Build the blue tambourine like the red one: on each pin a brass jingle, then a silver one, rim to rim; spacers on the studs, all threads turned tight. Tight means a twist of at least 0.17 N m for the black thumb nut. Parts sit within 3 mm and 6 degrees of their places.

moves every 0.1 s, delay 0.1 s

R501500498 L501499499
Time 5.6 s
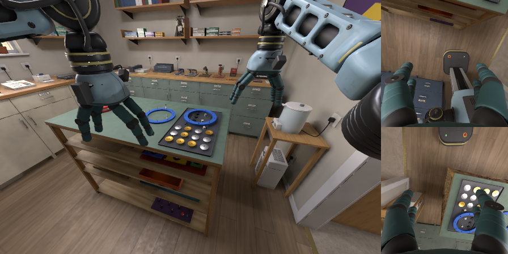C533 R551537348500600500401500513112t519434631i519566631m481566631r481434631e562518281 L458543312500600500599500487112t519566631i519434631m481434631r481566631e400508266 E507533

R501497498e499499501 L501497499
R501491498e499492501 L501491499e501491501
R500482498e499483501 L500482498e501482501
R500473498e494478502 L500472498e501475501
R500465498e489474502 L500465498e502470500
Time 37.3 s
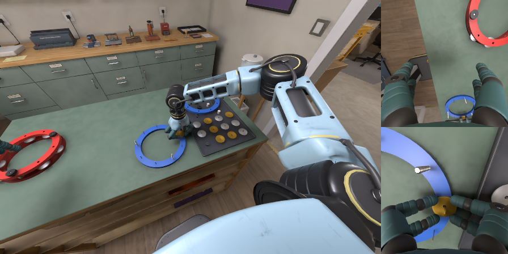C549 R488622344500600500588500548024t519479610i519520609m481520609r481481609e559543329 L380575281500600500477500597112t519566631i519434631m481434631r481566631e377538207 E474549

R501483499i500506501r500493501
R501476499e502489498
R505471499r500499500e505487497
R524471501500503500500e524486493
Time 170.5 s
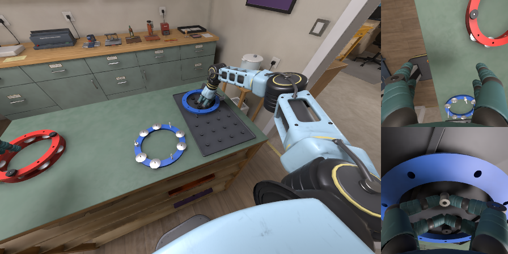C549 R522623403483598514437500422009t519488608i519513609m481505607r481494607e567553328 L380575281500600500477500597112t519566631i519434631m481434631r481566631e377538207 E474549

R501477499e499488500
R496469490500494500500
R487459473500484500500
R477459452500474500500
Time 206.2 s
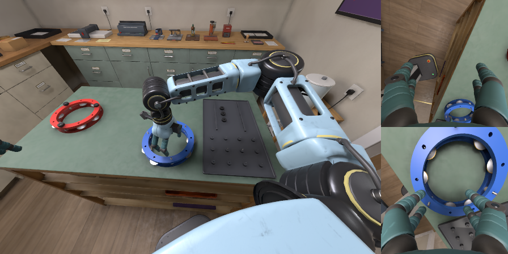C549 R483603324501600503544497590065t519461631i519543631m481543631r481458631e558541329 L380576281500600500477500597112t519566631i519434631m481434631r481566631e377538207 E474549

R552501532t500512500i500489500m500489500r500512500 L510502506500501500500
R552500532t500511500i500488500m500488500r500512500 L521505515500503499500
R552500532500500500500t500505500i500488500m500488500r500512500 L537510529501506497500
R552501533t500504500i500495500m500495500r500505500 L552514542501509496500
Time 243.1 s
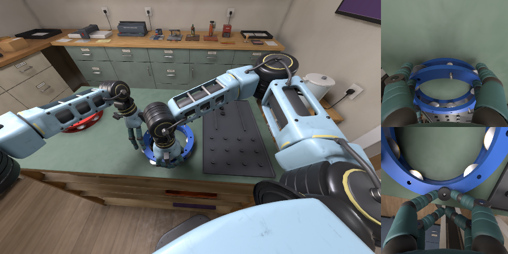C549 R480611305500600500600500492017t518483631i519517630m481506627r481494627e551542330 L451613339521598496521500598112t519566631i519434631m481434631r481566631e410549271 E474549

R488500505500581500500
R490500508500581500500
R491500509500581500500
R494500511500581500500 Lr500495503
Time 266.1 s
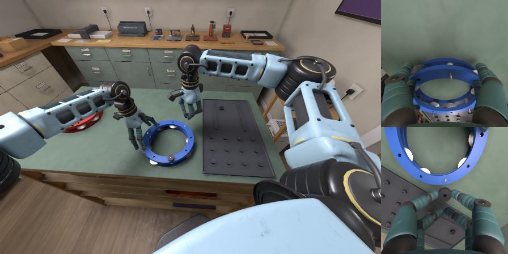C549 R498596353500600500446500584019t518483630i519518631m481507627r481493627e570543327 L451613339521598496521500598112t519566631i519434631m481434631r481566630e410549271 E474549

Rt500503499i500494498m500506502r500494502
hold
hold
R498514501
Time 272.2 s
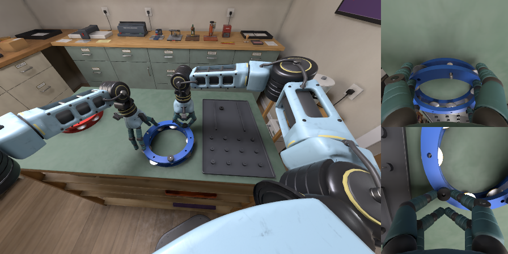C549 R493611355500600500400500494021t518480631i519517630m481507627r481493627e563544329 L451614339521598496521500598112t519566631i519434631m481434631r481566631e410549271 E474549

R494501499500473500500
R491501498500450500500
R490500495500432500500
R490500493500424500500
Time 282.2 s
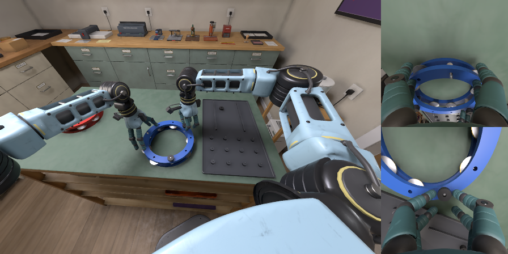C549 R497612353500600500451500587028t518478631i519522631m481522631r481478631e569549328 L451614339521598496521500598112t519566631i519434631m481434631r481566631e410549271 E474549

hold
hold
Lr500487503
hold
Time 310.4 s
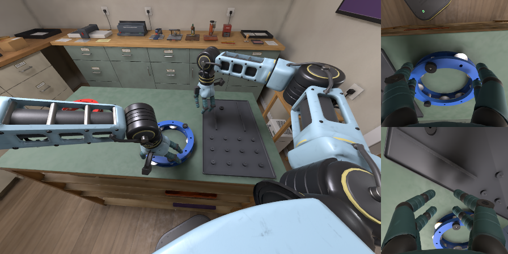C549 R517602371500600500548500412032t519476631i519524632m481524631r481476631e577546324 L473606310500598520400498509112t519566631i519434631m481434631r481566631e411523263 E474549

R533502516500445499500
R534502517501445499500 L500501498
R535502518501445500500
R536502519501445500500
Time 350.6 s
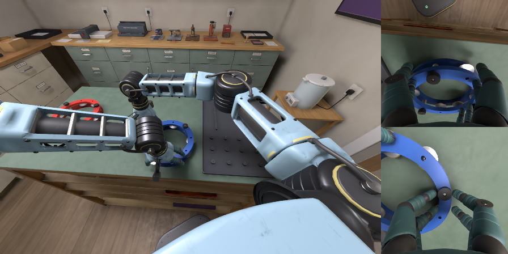C549 R454611346500600500412500547026t519478631i519521631m481521631r481479631e528551327 L475614309500598522400500500112t519566631i519434631m481434631r481566631e415524267 E474549

R500499500500502500500t500507500m500496500
R500499500500503500500t500499500i500501500m500496500r500505500
R500500500500505500500m500497500r500505500
R501500500500509500500t500506498i500492497m500494498r500506498
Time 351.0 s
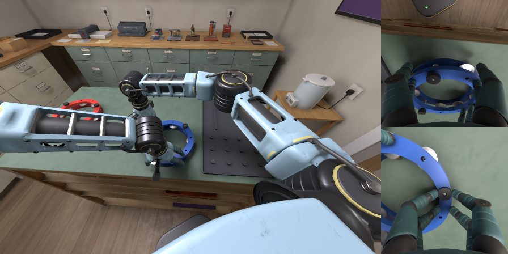C549 R454611346500600500413500549022t519482631i519520631m481516631r481484631e528551327 L475614309500598522400500500112t519566631i519434631m481434631r481566631e415524267 E474549

R503500497500526500500t500515495i500480492m500483493r500516493
R506500495500546500500t500522491i500470486m500475486r500525486e506496502
R507500493500562500500t500522490i500469484m500476486r500524486e508494502
R506500491500569500500t500522490i500469484r500519488 Lm500514504
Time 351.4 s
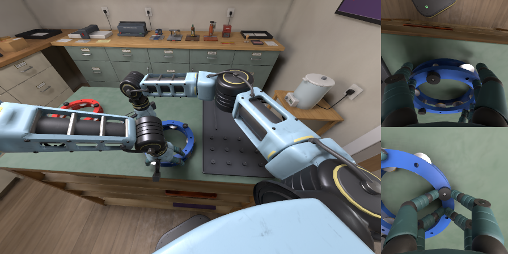C549 R455611345500600500438500578017t519484630i519517630m481505627r481495627e529550328 L475613309500598522400500500112t519566631i519434631m481434631r481566631e415524267 E474549

R504500490500572500500m500481489
R502500489500573500500
R500500489500573500500 Lr500485505
R498500489500571501500
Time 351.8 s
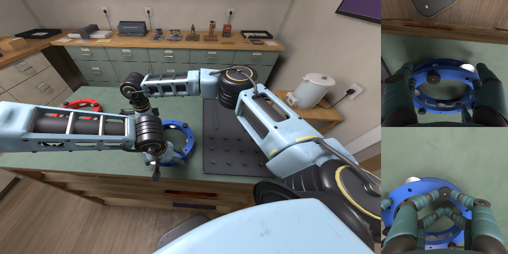C549 R456611342500600501500499600016t519484630i519517630m481505627r481495627e531549328 L475613309500598522400500500112t519566631i519434631m481434631r481566631e415524267 E474549

R497500491500562501500
R497500493500552501500
R496500494500544500500
R496500495500540500500 L499510499498500500500
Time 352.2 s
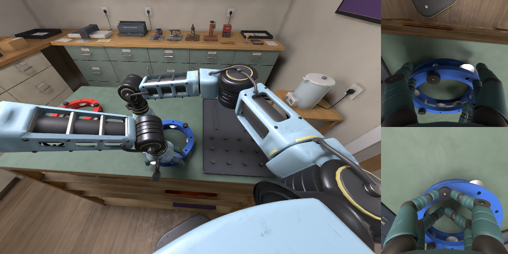C549 R455611339500600501561500579016t519484630i519517631m481505627r481495627e530548328 L475613309500598522400500500112t519566631i519434631m481434631r481566631e415524267 E474549

R496500496500538500500
R496500496500538500500
R495500497500537500500
R495500497500537500500
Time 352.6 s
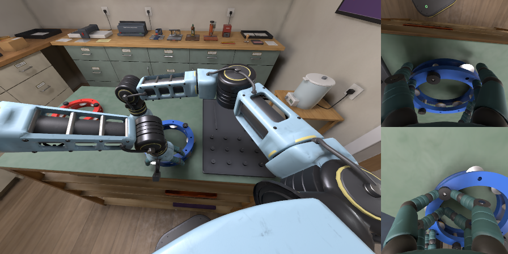C549 R454611338500600501588500547016t519484630i519517631m481505627r481495627e529548327 L475613309500598522400500500112t519566631i519434631m481434631r481566631e415524267 E474549

R495500498500537500500 Lm500513504r500485504
R495500498500537500500
R495500499500537500500
R495500499500537501500 Lr500486504
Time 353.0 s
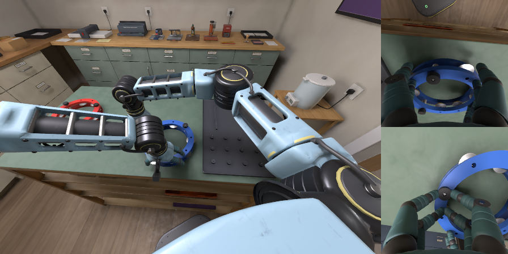C549 R452611337500600500600500505016t519484630i519517631m481505627r481495627e527548327 L475613309500598522400500500112t519566631i519434631m481434631r481566631e415524266 E474549

R495500500500537501500
R495500501500538501500
R495500501500538500500
R495500502500537500500e492497497
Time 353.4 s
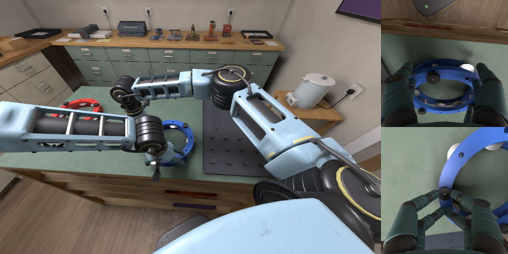C549 R450611337500600500595500470016t519484630i519517630m481505627r481495627e526548326 L475613309500598522400500500112t519566631i519434631m481434631r481566631e415524266 E474549

R495500502500537500500e492497497
R495500503500537500500e493496496
R496500503500537500500
R496500503500537500500
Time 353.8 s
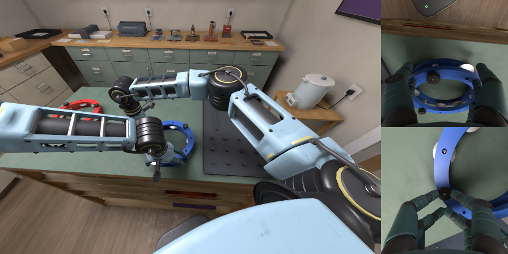C549 R448611338500600500576500435016t519484630i519517630m481505627r481495627e523547325 L475613309500598522400500500112t519566631i519434631m481434631r481566631e415524267 E474549

R496499504500537500500 L499509500m500513505
R497500504500536500500
R498500503500530500500
R499500502500523500500 Lr500487504
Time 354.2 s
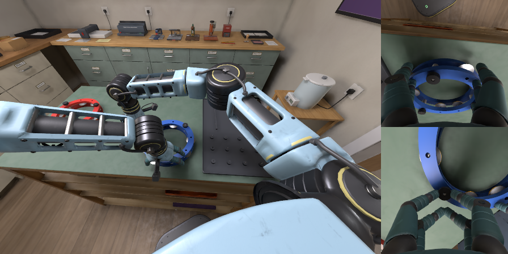C549 R447611340500600500545500411016t518484630i519517630m481505627r481495627e522546324 L475613309500598522400500500112t519566631i519434631m481434631r481566631e415524266 E474549

R499500502500517500500
R500500500500499500500
Lm500514504
hold
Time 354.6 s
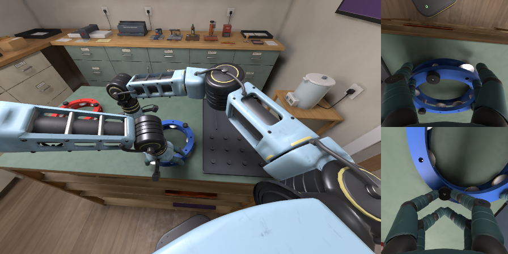C549 R447611340500600500533500406016t518484630i519517630m481505627r481495627e521546324 L475613309500598522400500500112t519566631i519434631m481434632r481566631e415524266 E474549

hold
Lm500513503
hold
R500499499500501500500
R500499499500502500500
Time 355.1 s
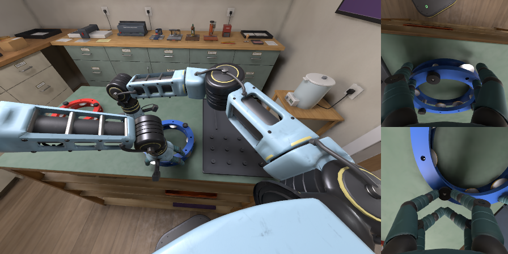C549 R447611340500600500537500407016t519484630i519517631m481505627r481495627e521546324 L475613309500598522400500500112t519566631i519434631m481434631r481566631e415524267 E474549

R499499500500509500500
R499499502500518500500
R499499503500526500500
R499499504500530500500
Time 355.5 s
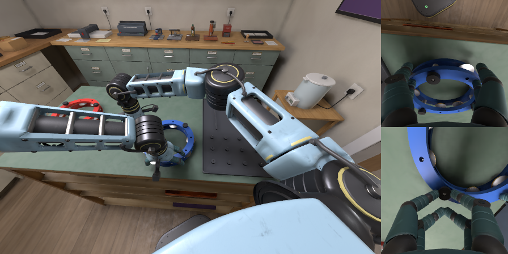C549 R447611341500600500527500404016t518484631i519517631m481505627r481495627e521546324 L475613309500598522400500500112t519566631i519434631m481434631r481566631e415524266 E474549

R499499503500524500500
Lm500513505
R500499500 Lr500487505
R500499499500503500500
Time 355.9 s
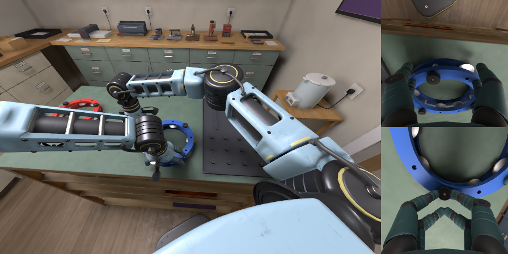C549 R447611342500600500505500400016t518484631i519517631m481505627r481495627e520546324 L475613309500598522400500500112t519566631i519434631m481434631r481566631e415524266 E474549

hold
hold
R500499500500502500500 Lr500487504
R500499500500505500500
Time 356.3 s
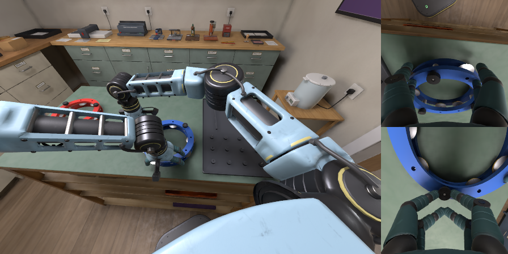C549 R447611342500600500503500400016t518484631i519517630m481505627r481495627e520546324 L475613309500598522400500500112t519566631i519434631m481434631r481566632e415524266 E474549

R500499502500517500500
R500499504500530500500 Lm500513504
R501499506500540500500 Lr500488503
R501499506500542500500
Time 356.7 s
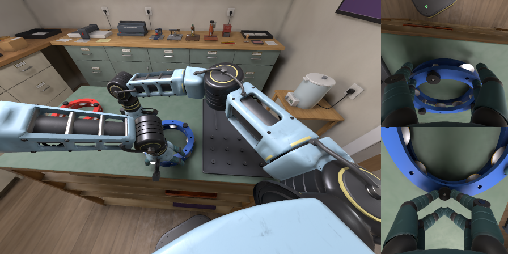C549 R447611343500600500479500402016t518484631i519517631m481505627r481495627e520546324 L475613309500598522400500500112t519566631i519434631m481434631r481566631e415524266 E474549

R501499504500533500500
Lm500513503
Ri499469484
R500499500i499469484
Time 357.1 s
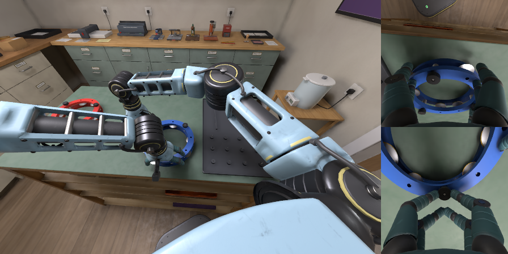C549 R447610344500600500454500411017t517484631i519517631m481505627r481495627e520546324 L475613309500598522400500500112t519566631i519434631m481434631r481566631e415524266 E474549

Ri498469484 Lm500512504
Ri498469484
Rt501517493i499476489m500486492r500514492 L499508499
Rt500506498i499491497m500495498r500505498 L499506499
Rt500499500i500501500m500501500r500499500 L499502499
Rt500497500i500503500m500503500r500497500 L499497499
R500498500t500495500i500505500m500505500r500495500 L500491499r500488504
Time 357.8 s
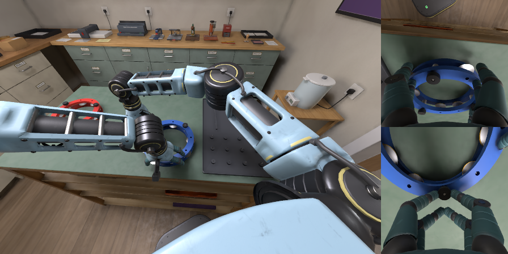C549 R447610344500600500453500412019t517483631i519518631m481506628r481493628e520546324 L475613309500598521400500500112t519566631i519434631m481434631r481566631e415524266 E474549

R500494499t501484499i500516499m500520502r500480502 L500481500
R501489499t501486500i500515500m500521503r500479503 L502472498m500506502r500494502
R501481498t501491500i500509500m500519503r500482503 L508460488m500495499r500506499
R501474498i500502500r500489501 L515452476m500490497r500510497
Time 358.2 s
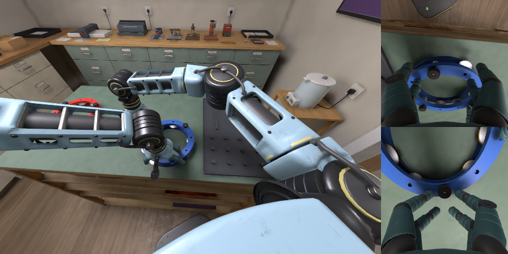C549 R447609343500600500452500412044t518470631i519530631m481520629r481479630e521545323 L476608308500598520400500500112t519566631i519434631m481445635r481555635e414522264 E474549

R501472498m500506501 L521446467m500490497r500510497
R500470500r500497500 L523446463m500493497
R497459505m500502500 L520453467
R493447510 L516464474r500502499
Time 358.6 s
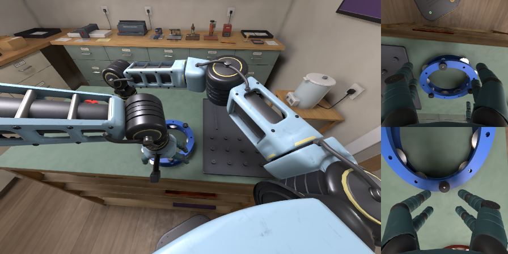C549 R447601343500600500452500412048t518468631i519532631m481530631r481469631e521541323 L480593300500598521400500500112t519566631i519434631m481436632r481564632e414515259 E474549

R492445511m500501500 L510478483
R493454509
R496471505
R498485502
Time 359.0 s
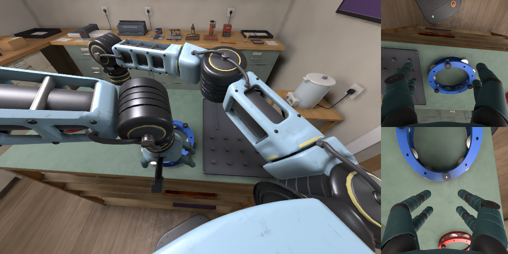C549 R445584347500600500452500412048t518468631i519532631m481531631r481469631e515535318 L484583294500598520400500500112t519566631i519434631m481434631r481566631e416510257 E474549

R500494500
hold
hold
hold
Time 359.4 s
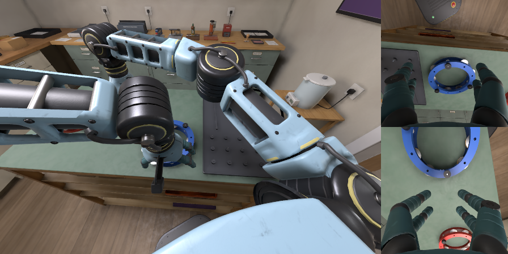C549 R445582348500600500452500412048t518468631i519532631m481531631r481469631e515535318 L484583294500598520400500500112t519566631i519434631m481434631r481566631e416510256 E474549

hold
hold
R501500498 L501500500
hold
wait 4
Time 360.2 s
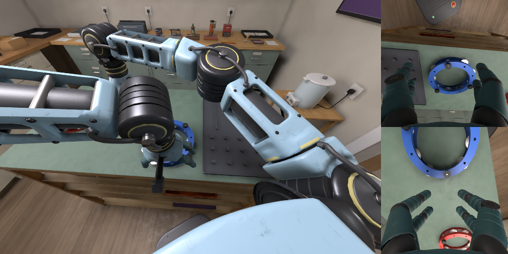C549 R445582347500600500452500412048t518468631i519532631m481531631r481469631e515535318 L485583294500598520400500500112t519566631i519434631m481434631r481566631e416511257 E474549

hold
hold
hold
hold
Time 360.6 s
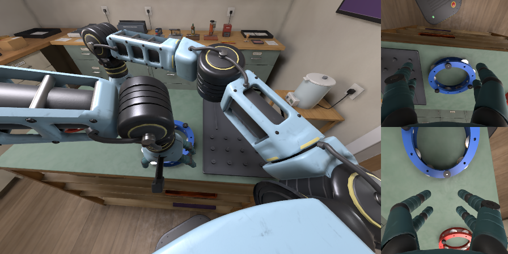C549 R445582347500600500452500412048t518468631i519532631m481531631r481469631e515535318 L485583294500598520400500500112t519566631i519434631m481434631r481566631e416511257 E474549

done
